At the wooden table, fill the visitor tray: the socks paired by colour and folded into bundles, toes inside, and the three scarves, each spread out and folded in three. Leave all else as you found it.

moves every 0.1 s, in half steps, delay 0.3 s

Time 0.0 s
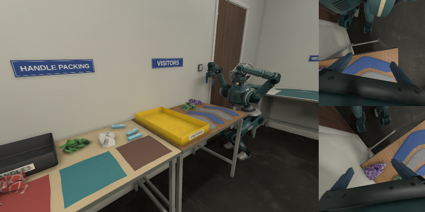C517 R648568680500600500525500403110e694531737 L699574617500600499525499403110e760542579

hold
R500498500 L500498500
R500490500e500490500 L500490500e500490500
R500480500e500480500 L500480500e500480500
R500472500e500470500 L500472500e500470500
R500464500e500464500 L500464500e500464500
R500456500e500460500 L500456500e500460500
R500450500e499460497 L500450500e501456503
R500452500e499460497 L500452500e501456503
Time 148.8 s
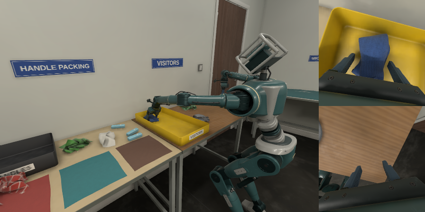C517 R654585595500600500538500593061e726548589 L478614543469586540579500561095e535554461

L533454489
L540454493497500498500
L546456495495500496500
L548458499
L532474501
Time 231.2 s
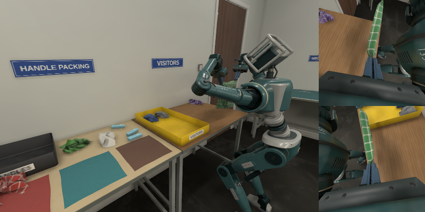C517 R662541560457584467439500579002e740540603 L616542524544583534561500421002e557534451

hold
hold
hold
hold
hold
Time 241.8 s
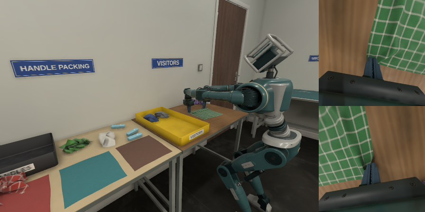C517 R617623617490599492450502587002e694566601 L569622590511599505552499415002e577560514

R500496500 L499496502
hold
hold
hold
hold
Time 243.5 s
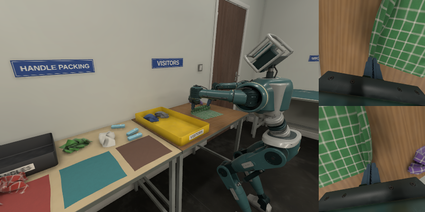C517 R625613607475594521458470585002e713562606 L576613581494594533550531419001e561552491

R517508478518504509500 L518508476518500509500
R518514476520504507500 L518512476518500509500
R521522476520504510500 L522518474518500509500
R522528474518504509500e508516499 L523524472518500509500
R518532476511504506500e500516497 L520530477512500504500e496518485
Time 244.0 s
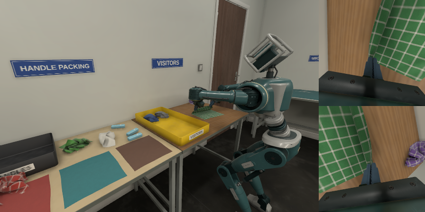C517 R630614601468587538464452580002e718564606 L582614575486587548547548426001e557553483

R509532484 L511530486
R505520494 L505518494
hold
L500500500
hold
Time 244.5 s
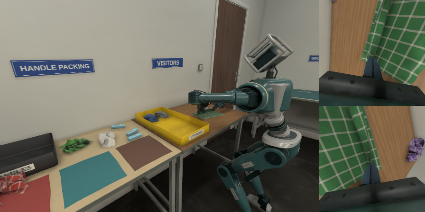C517 R634622595464581547469442575002e719568605 L586621570482580556544558431001e556558479

R500498500 L500498500
R500484503 L500484503
R499468504 L498468506
R497462508 L497462510
R496466509 L495466514
R495472514 L494472518
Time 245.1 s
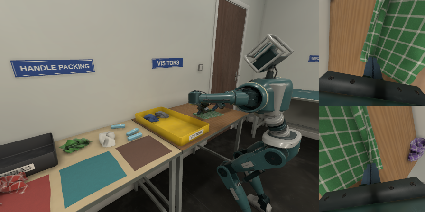C517 R634619596464581547469442576002e719567605 L586619570482581556544558431001e556556479

R492476517 L493478522
R487480528 L489482532499502502500
R482484537498500499500 L484484538497502500500
R481488538497498498500 L481488538497500498500
R482492531 L483492532
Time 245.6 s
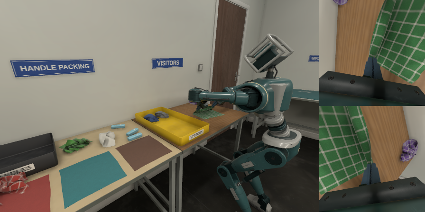C517 R632611599464581547469442576002e719563606 L585610575482581556544558431001e557553482

R493496510502500501500 L494496511502500501500
R507502488506502505500 L505502486506500505500
R515504474511502506500 L512504471512498507500
R517506468514502508500 L515506466515498506500e490508473
R516512469514502508500 L514512468514498505500
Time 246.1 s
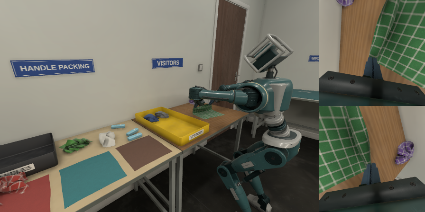C517 R629609605464580547469442575002e719562606 L582608581482581556543558431001e558552485

R513516472514502505500 L513514472514498505500
R512522474512502504500 L514520475512498507500
R512524477511502506500e490512497 L512524477511498506500
R508516486506502505500e494508498 L507516488
L501504496
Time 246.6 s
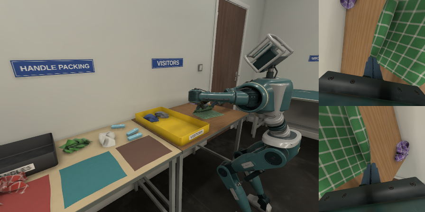C517 R633612598460572557474432568002e718566605 L585611574476572565541568439001e556557478

hold
hold
hold
hold
R500502500500500500510 L500502500502500501510
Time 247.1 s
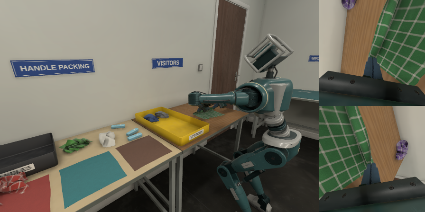C517 R634614595459569560476429566002e718567605 L587614571474569567540571442001e556559477

R500506500501500498514 L501506498502500501515
R501508498 L502508497
R504508495500500500507 L502508497498500499504
R510510483496500499500 L508510483497500498500
R516510469492498497500 L514510471494502495500
R518506463489498494500 L518506463489502494500
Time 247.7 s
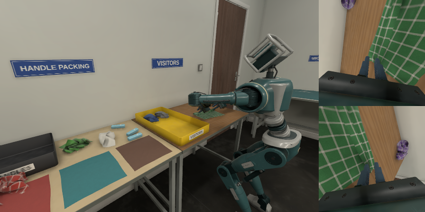C517 R635616595459569560476429566020e717568605 L587615571474569567540571442020e556560477

R518502463488498493500 L519502462486502495500
R518502463484498491500 L518500463485502494500e498480493
R518500466482498491503 L515500466482502491503
R514496471480498490500 L513498470479502492500
R512494474480496490500 L512494474477504490500
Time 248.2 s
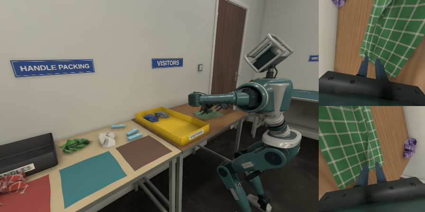C517 R640617586463577551471438573020e717569605 L592617561479577561542563435020e555558474

R512492477478496489500 L510492477476504489500
R511488478475498486500 L508488479476502489500
R509486482475498486500 L510486480476504489500
R509486482474496488503 L510488480474504488503
R510490483474496488500 L508490483474504488500
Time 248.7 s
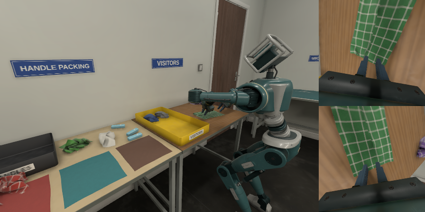C517 R643615578471590533463457583023e719567605 L595615554489589543546543422023e555552474

R508492483474496488500e504488501 L506492485474504488500
R506496485474496488500 L506498485474504488500
R507498488477496488500 L508500486476502489500
R506502489477496488500 L507500488477502488500
R506500489477496488500 L506500489477504488500
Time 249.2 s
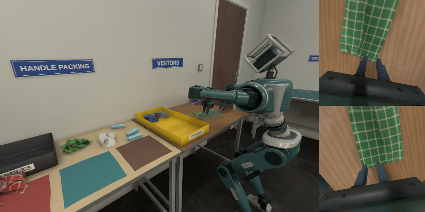C517 R646613574481598510457483588026e720564606 L598612550502598521547517413026e556548477

R503500492485498494500 L502500494485502494500
L501500498
L501500498500500500500
hold
hold
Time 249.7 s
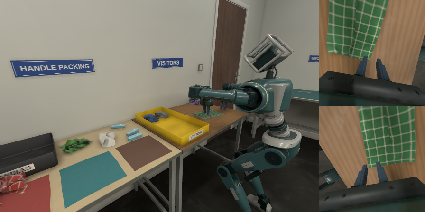C517 R647613571489599494454500589026e721565606 L599612547511599505546500411026e557549480

hold
R501516498503504500500 L499518502502502501500
R502532497503506500500 L499534504
R504540495503506500500 L498540506502504501500
R504538495503506500500 L499538504502504504500
R502538494503506500500 L499538504502504504500e503508510
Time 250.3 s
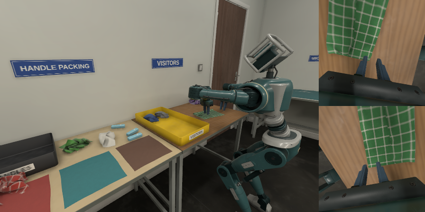C517 R647615571489599495456499590026e721567605 L599615547510599506545501411026e557550481

R501534496503506500500 L499534504503504502500
R501520498503504500500 L498520503
L500508500
L500502500
R501504498
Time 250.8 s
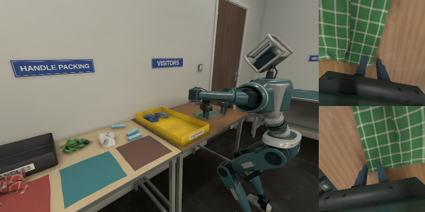C517 R648625570489599499461497592026e720571605 L599625549508599507542503409026e557553482

R500504500
R500504503 L498502503
R498504506500500500494 L498502506500500500494
R497504508 L496502509
R497504510500500500490 L496502509500500500489
R497504510 L496502509
R497504510 L497502510
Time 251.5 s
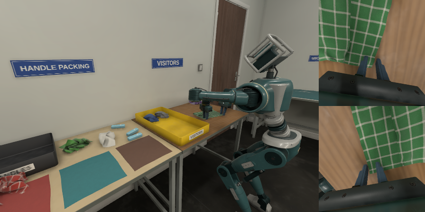C517 R647625571489599499461496592016e720571605 L598625550508599508542504409016e557553483

hold
hold
hold
R499504502500500500494 L500502500500500500494
R499504502500500500494 L500502500500500500494
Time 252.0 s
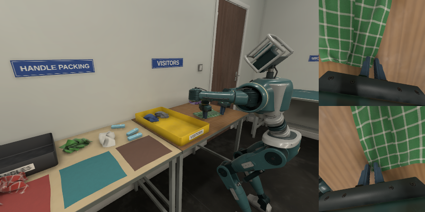C517 R647625573489599499461496592013e720571605 L597625551508599508542504409013e558554484

R500504500498500499495 L499502502500500500495
hold
hold
hold
hold
hold
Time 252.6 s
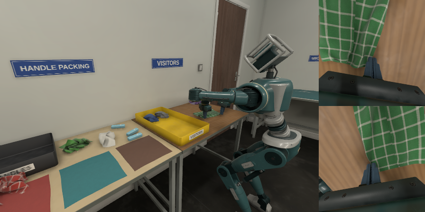C517 R646625573489599499461496592002e720571605 L597625552508599508542504409000e558554484

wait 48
L500494497496500502509
L501486496492500504515
L502484497492500504500
L502488497495500504508
L500492497
L500494497499500502508
L501496496
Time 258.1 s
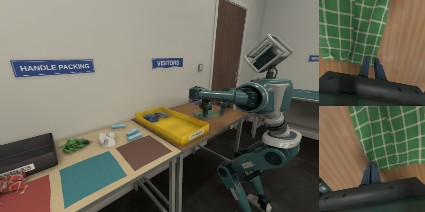C517 R646625573489599499461496592002e720571605 L598622551505600503542500409022e559552486

L504498495
hold
hold
hold
L499506502
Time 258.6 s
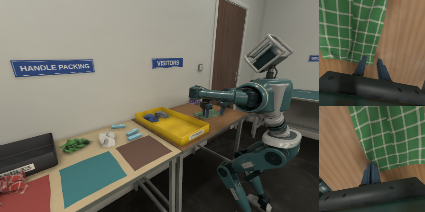C517 R646625573489599499461496592002e720571605 L598621550504600502542500409030e559551486

L499512502498500499500
L500516500
L502514501
L500514503
L500512503
L500508500
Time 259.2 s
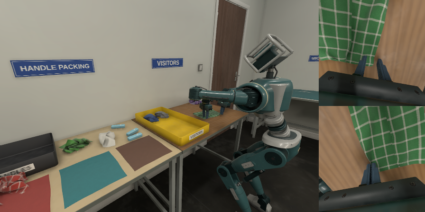C517 R646625573489599499461496592002e720571605 L598623550505600502542499409030e559552487

L500506500
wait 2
L499506504498500499500
L497506508498500499491
L496506509
L497506508498500499488
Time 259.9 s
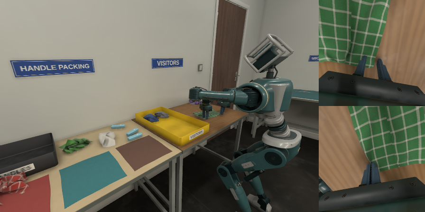C517 R646625573489599499461496592002e720571605 L598625551505600502542500409029e559553487

L497506508
L497506508
hold
hold
L499506502500500500494
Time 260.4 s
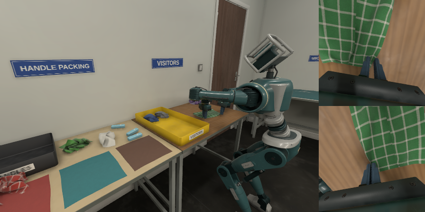C517 R646625573489599499461496592002e720571605 L597625553505600501542499409013e560553489

L499506502500500500494
L501506498500500500495
hold
L500506497498500499500
hold
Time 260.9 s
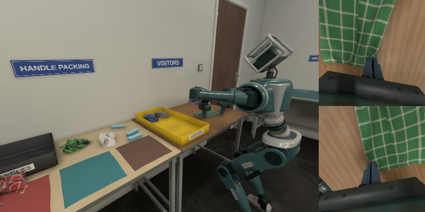C517 R646625573489599499461496592002e720571605 L597625554504600502542500409002e560553489

hold
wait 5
R500488503498498499500 L500488500502496497500
R499472504498496499500 L498472503505494494500
R497462508497496498500 L495464506505496494500
R496464509494498498500 L496466509501498496500
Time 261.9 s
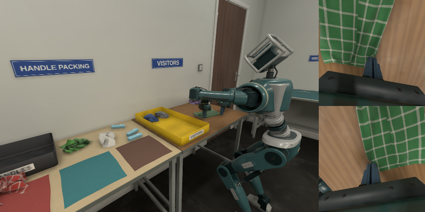C517 R646624573489599499461497592002e720570605 L597624553505600502542499409002e559553488

R495468514490498497500 L492468514495498496500
R493470520486498495500 L492472517490500493500
R490474523483498492500 L490476520488502493500
R488478526482498491500 L488482523484502495500
R488482529482498491500 L487486528482502494500
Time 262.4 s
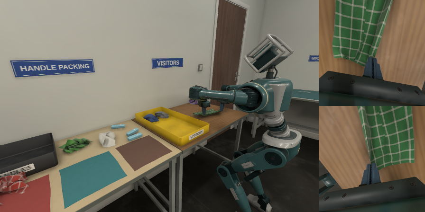C517 R645614576492599491458505591002e720566606 L595615557512599501545496411002e560550488

R487488530482498491500 L487490528483502492500
R486492532482498491500 L485494526483502492500
R486496532480498490500 L484496528483502492500
R487500530479496492500 L486500529483502492500
R488504529479496492500 L487504528482502494500
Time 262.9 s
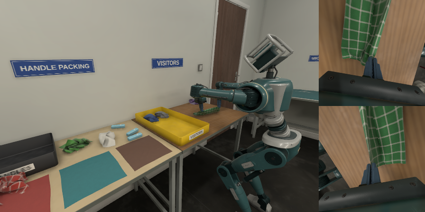C517 R642610583500597475458523588002e715565605 L592611563518598487542481411002e565550499

R490506527482498491500 L486508525484502495500
R490508527483498492500 L488510523485502494500
R489510524485498494500 L488510523486502495500
R490512523488498493500 L489512522490502497500
R492514521492500494500 L488514519492502497500
